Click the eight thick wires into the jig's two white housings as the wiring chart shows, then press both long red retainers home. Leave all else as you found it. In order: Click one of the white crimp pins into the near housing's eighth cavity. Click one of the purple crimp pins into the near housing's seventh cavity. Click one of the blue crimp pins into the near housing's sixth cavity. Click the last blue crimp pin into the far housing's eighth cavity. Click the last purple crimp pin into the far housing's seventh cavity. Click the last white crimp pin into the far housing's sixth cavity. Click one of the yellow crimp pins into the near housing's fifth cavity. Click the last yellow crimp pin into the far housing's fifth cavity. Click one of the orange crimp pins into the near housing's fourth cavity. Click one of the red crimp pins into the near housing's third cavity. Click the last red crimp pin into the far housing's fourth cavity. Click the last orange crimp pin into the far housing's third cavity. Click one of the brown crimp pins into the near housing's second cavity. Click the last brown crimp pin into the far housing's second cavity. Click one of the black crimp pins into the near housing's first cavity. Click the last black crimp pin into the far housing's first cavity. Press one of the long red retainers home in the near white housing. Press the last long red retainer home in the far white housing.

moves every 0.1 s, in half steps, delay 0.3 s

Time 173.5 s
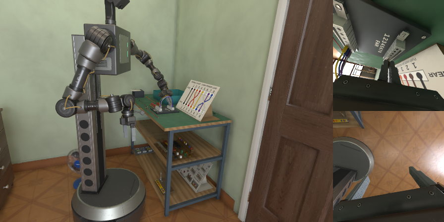C517 R455620500510598480552478418110e377575494 L517609665539573444583500556005e450513724

L498518503
L498520503
L498518503
hold
hold
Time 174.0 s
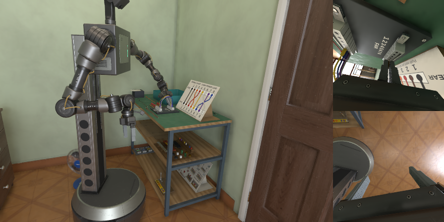C517 R455621500510598480552478418110e377575494 L517612665539572443583500556005e451514723

L499508502
L500502500500500503510
L500502500500500500509
L500502500500500500500
hold
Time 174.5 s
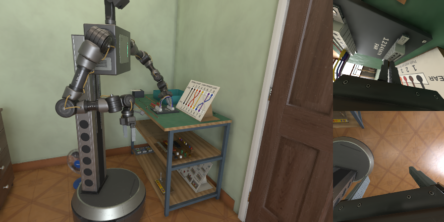C517 R455621500510598480552478418110e377575494 L517612665539572443583500556005e451514723

L499494502
L487478518502504497500
L477458540507512490500
L462444567520534472500
L455440584534560453503
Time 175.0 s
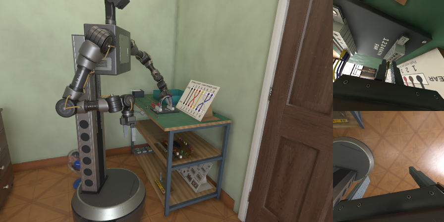C517 R455621500510598480552478418110e377575494 L516611666539572443583499556014e450513724

L450450594543574440500
L450466594546580435500
L447482595546580435500
L448490598546580435500
L444492595548580436500
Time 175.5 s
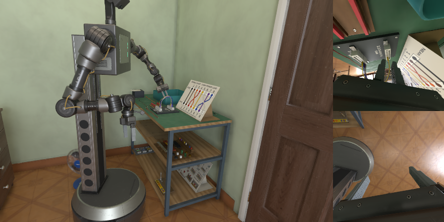C517 R455620500510598480552478418110e377575494 L505598687541573444589454505017e435498730

L444494593548580436500
L441494593548580436503
L442494591548580436500
L442502589551580436500
L442512584550578437500
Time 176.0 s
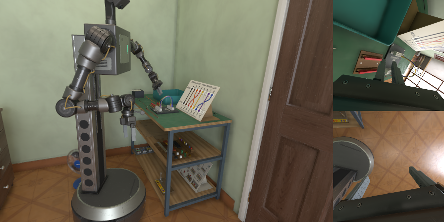C517 R455620500510598480552478418110e377575494 L491596711543572445530431434018e427491731

L448528573547572440500
L455544564544568445500
L464552548538556453500
L473552535531546463503
L483550524524536470500e507616476
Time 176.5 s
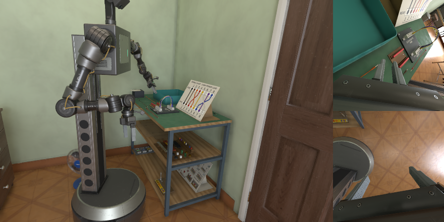C517 R455620500510598480552478418110e377575494 L478600732545571446450470419020e429496730

L488546514518526478500e495616472
L493546500509514487500e489594470
L502534494
L503518495
hold
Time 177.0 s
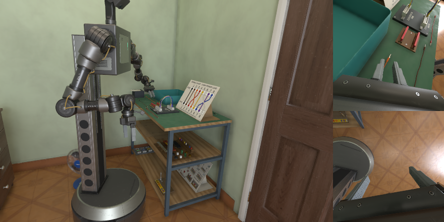C517 R455620500510598480552478418110e377574494 L473613737545571446424500435023e430522725

hold
hold
L512516486500500500492
L523530475
L524532473
L517524483
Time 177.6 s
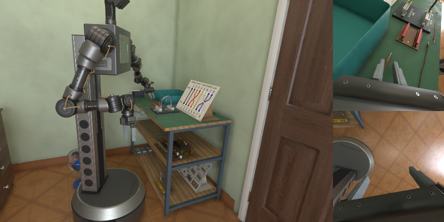C517 R455620500510598480552478418110e377575494 L473615737546571446424500435023e430525724

L508518489
L506514492
L502508497
hold
hold
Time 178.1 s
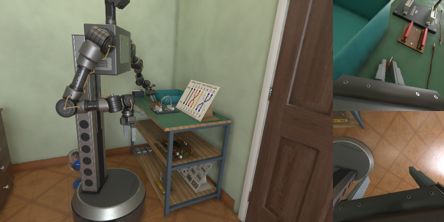C517 R455620500510598480552478418110e377575494 L478622732546571446424500435015e433529722

L501504498500500500485
hold
hold
hold
hold
hold
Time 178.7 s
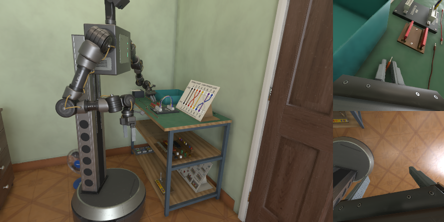C517 R455621500510598480552478418110e377575494 L478622731546571446424500435008e433529721

hold
hold
L503490500
L504474501502498501500
L500454507504498505500e521404532
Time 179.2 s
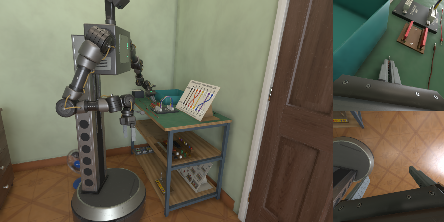C517 R455621500510598480552478418110e377575494 L478622731546571446424500435005e433529721

L489444512507496507500e506378536
L481434513509494511500e476360537
L479428509507494510500
L480416508505496511500e414386517
Re500500500 L481404509505498511500e410404505
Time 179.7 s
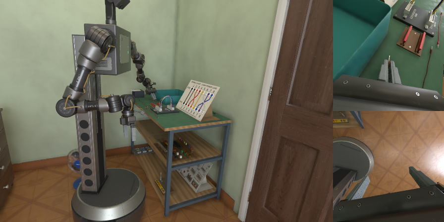C517 R455621500510598480552478418110e377575494 L477613733545574450425500433005e435506729

L482394512505498511500
L481394513503498510500
L486396512500496507500
L490404507497496508500
L494408501493492510500
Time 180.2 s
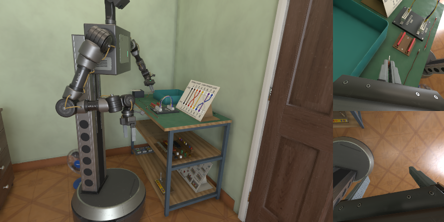C517 R455621500510598480552478418110e377575494 L472591735540580456428497430005e414481730

L499410492489488512500
L506406482485486514500
L509406474483484517500e483458486
L514402466478480521500
L520398455474476523500
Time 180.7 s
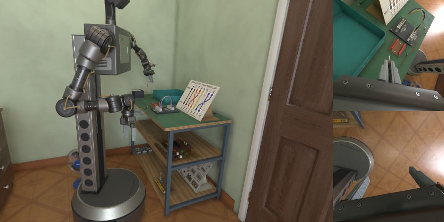C517 R455620500510598480552478418110e377575494 L470567736537581455434488426005e407466727

L526400443470472525500
L531408426467470528500
L536420415465470532500
L537432406465470532500
L540446399465472532500
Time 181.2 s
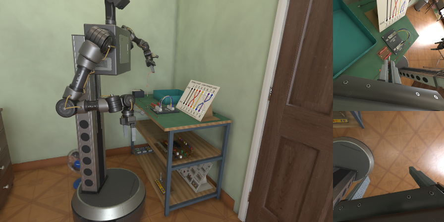C517 R455620500510598480552478418110e377575494 L474542724531577445455461420005e404457723

L544460389464474533500
L546474380464476533500
L549488373466476534500
L550496368467478536500
L551502367467480536500
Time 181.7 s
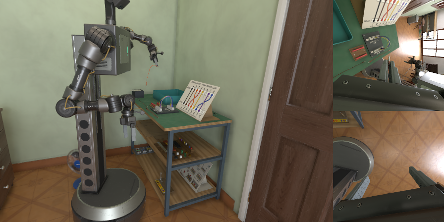C517 R455620500510598480552478418110e377575494 L484527699526567431491430429005e404465726

L551504367470480535500
L551504367473480537500
L550504364477480540500
L551504367478480541500
L551504367480478542500
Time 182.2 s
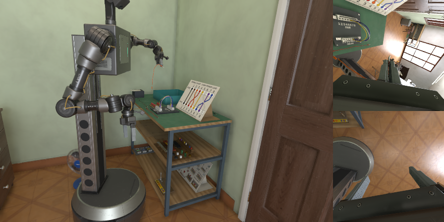C517 R455620500510598480552478418110e377575494 L496527666520554418527417451005e418480730

L550504371484478543500
L549508373490476545500e631556475
L549512380499474546500
L547522393507468549500
L542536410517462552500
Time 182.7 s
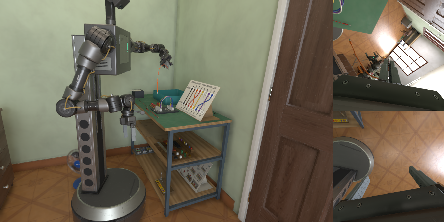C517 R455620500510598480552478418110e377575494 L508528633516548413563428472005e446495728

L538550426525456555500
L532560437531452554500
L527572448531450549500
L521586456532450545500e605496408
L514598473533452540500e586496414
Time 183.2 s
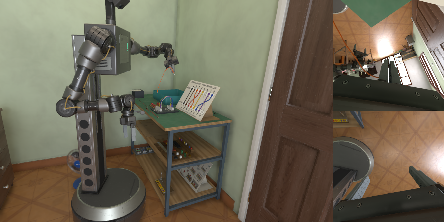C517 R455620500510598480552478418110e377575494 L518536609517564425593466491005e479501712

L506606492531456532500e564504428
L496600509529464525500e542518444
L485584521523470519500e523518467
L480566528520476514500e515502479
L479558529519482511500e513498482
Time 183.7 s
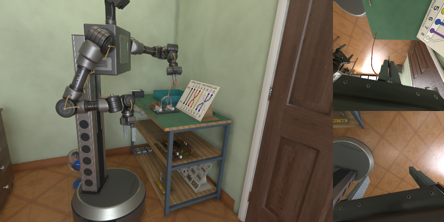C517 R455621500510598480552478418110e377575494 L522560602515587453596497526005e498503692

L480546535519488508500e510490485
L479528539520490507500e509478494
L477512543517494504500e504468501
L479502537e494474515
L484500526e490482517
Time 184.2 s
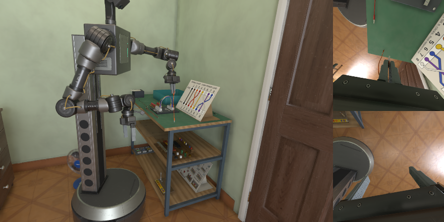C517 R455621500510598480552478418110e377575494 L518575610512595471591501542005e501502688

Le494490513
L498500503
hold
hold
hold
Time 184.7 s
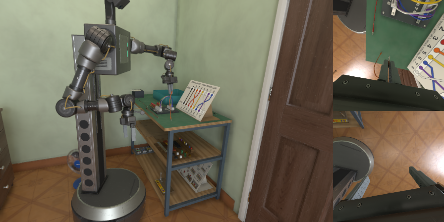C517 R455620500510598480552478418110e377575494 L514576616511597477590500544005e500498691

L515502528495498497500
L526508553490494490500
L511520571482486484500
L478528573478480479500
L435534557473476479500
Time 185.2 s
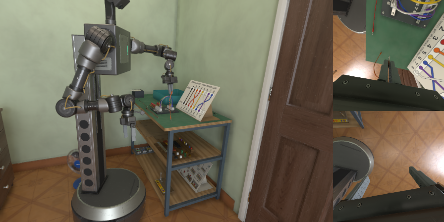C517 R455621500510598480552478418110e377575494 L516576619513596475589500545005e495499697

L403534529471474479500
L392534514471476482500
L397530510473476486500
L407530517475476487500
L414534527476474488500
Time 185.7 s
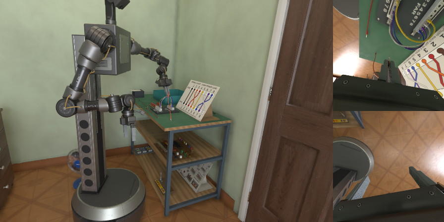C517 R455620500510598480552478418110e377575494 L504584632533586461579497561005e462509720

L426538548481470489500
L451542576486468488500
L483544593493468490500
L523544585502474494500
L546544562507480500500
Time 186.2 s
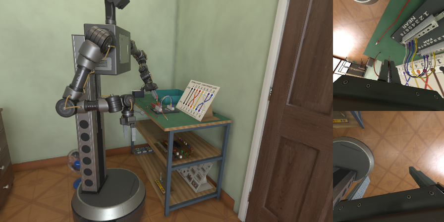C517 R455620500510598480552478418110e377575494 L483593640550574455563503577005e437511727

L548540536508488503500
L530534519
L513518506
hold
hold
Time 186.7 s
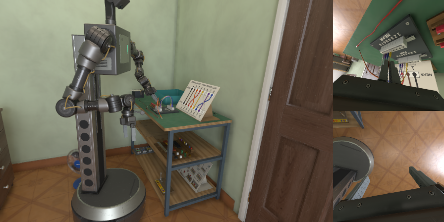C517 R455621500510598480552478418110e377575494 L489603656559573466549500587005e436512727

hold
hold
L500504500
L500508500500502500500
L498510499
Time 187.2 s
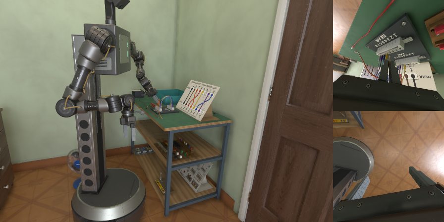C517 R455620500510598480552478418110e377575494 L490605657559573467549500587005e437513727

L498510499e510506497
L500510500
L502510501
L500510500
L498508499
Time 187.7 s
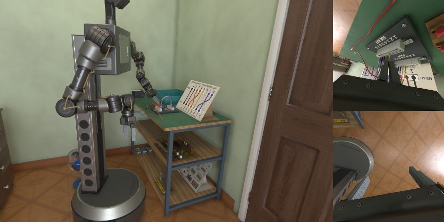C517 R455621500510598480552478418110e377575494 L490607656559573466550500587005e438514726

hold
hold
hold
L500502500
L500504500
